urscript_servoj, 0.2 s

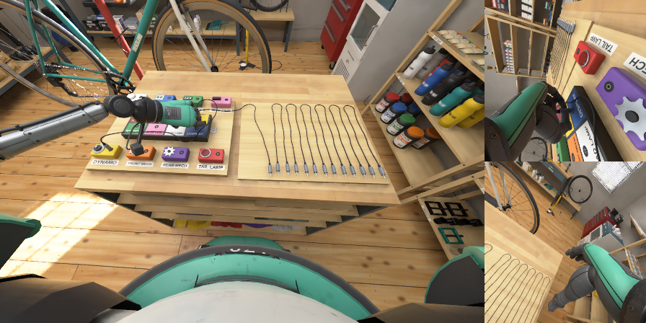R joints 119 52 -76 80 -99 92 -154, 571 -302 431, 0 0 -100, 100 0 0, 96, tips 15 -12 123, 21 106 124, 4 106 125, -13 107 122, -28 104 102. L joints 53 71 -64 111 97 -31 -78, 507 186 61, 58 -7 -81, 1 100 -8, 0, tips 17 -37 106, 18 -58 109, 6 -45 63, -10 -43 56, -22 -41 51. Torso joints 256. Base. Head 3 53. Camera 119 2 473, 51 3 -86, 5 -100 -1
servoj([2.0767, 0.9131, -1.3179, 1.3939, -1.7294, 1.5973, -2.6840]) # right
rq_move(0) # right
set_thumb([0.015, -0.012, 0.123]) # right
set_index([0.021, 0.106, 0.124]) # right
set_middle([0.004, 0.106, 0.125]) # right
set_ring([-0.013, 0.107, 0.122]) # right
set_little([-0.028, 0.104, 0.102]) # right
servoj([0.9318, 1.2320, -1.1205, 1.9443, 1.6982, -0.5445, -1.3603]) # left
rq_move(255) # left
set_thumb([0.017, -0.037, 0.106]) # left
set_index([0.018, -0.058, 0.109]) # left
set_middle([0.006, -0.045, 0.063]) # left
set_ring([-0.010, -0.043, 0.056]) # left
set_little([-0.022, -0.041, 0.051]) # left
set_torso([0.256])
set_base([0.000, 0.000, 0.0000])
set_head([0.0507, 0.9198])

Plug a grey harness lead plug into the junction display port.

servoj([2.0783, 0.9073, -1.3186, 1.3900, -1.7307, 1.5988, -2.6831]) # right
servoj([0.9162, 1.2312, -1.1270, 1.9313, 1.7055, -0.5380, -1.3827]) # left
rq_move(254) # left
set_thumb([0.021, -0.061, 0.088]) # left
set_index([0.024, -0.033, 0.089]) # left
set_middle([0.006, -0.044, 0.063]) # left
set_little([-0.022, -0.041, 0.050]) # left
set_base([0.000, 0.000, 0.0002])
